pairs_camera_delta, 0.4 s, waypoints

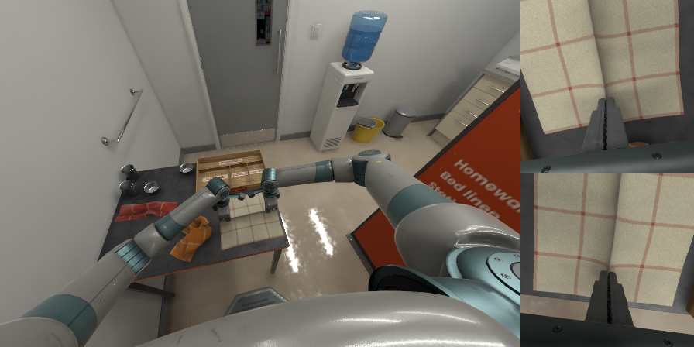R 38 187 884, -1 64 77, -20 -76 62, 2. L -159 221 857, 0 63 77, 20 76 -62, 2. Base. Head -12 50. Camera 1634, 0 -64 -77

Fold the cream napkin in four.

R: position x=+0 y=-32 z=-39 rotation rx=-0.3 ry=+0.6 rz=+0.1 grip=-2 | L: position x=+0 y=-32 z=-39 rotation rx=-0.3 ry=-0.2 rz=-0.7 grip=-2 | base forward=+0 left=+0 turn_left=-0.1
